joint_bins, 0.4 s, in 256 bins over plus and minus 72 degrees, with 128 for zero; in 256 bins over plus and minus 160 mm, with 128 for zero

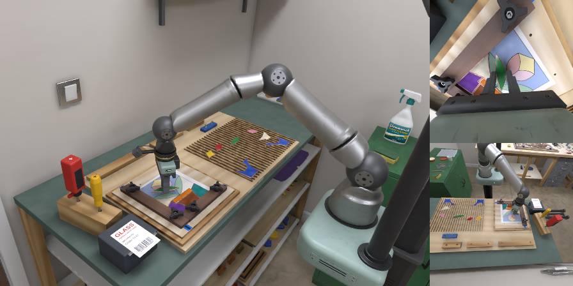R joints -6 53 38 80 -35 60 -3, 576 297 65, 0 -1 -100, 81 -58 0, 23. Torso joints 588. Base. Camera -21 929 762, 47 -72 -51, -80 -59 8

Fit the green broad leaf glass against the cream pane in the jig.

127 129 127 128 128 127 128 0 128 128 128 128
